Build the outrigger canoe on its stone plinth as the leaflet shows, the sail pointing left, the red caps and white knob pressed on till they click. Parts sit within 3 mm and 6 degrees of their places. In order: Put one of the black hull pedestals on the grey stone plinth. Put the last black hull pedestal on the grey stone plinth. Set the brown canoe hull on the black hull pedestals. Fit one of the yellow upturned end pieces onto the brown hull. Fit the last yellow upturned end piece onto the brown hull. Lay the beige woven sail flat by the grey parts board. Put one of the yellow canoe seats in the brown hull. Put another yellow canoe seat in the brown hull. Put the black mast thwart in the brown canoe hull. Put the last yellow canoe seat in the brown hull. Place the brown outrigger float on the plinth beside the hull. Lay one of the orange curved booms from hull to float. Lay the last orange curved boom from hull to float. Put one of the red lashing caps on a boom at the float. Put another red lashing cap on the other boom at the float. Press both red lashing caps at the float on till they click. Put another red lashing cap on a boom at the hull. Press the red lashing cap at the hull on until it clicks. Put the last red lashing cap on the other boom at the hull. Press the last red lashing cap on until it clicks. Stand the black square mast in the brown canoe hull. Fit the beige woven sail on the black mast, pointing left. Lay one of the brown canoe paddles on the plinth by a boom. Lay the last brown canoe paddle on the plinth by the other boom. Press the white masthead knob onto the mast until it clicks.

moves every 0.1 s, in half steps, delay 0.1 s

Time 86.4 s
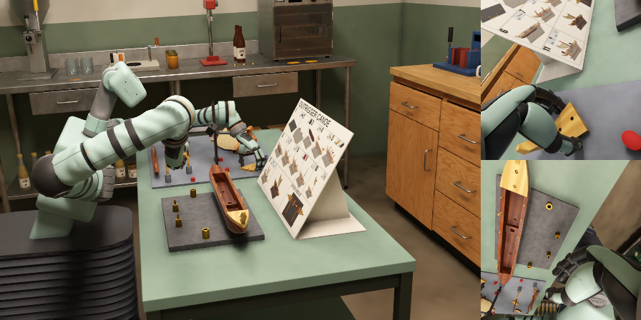C519 R460601558512520597459590486020t513523605i520555605m505556605e395597513 L500654677499600499415500553048t513491604i520432605m505430605e432630742

Lt500501500m500505500
Lm500505500
Lm500505500
Li500499499m500505500
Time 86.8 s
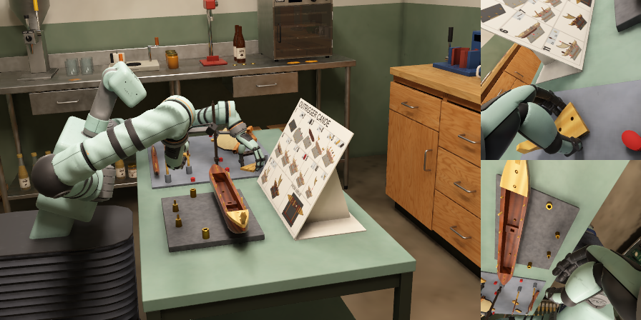C519 R460601558512520597459590486020t513523605i520555605m505556605e395597513 L500654677499600499415500553047t513493604i520431606m505435606e432630742

Lt500498500i500501499m500501499
Lt500493500i499503499m500502499
Lt501489500i499505500m500503499
Lt501488499i499505500m500505499
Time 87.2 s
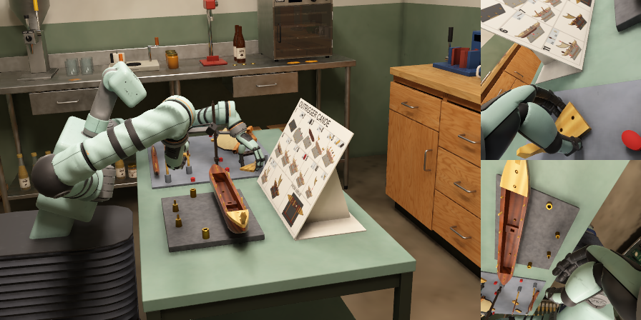C519 R460601558512520597459590486020t513523605i520555605m505556605e395597513 L500654677499600499415500553044t513491604i520432605m505436605e432630742

L498490501t500489499i500506500m500506499
L498484501t500489499m500507499
L498478501i500507500
L498476499
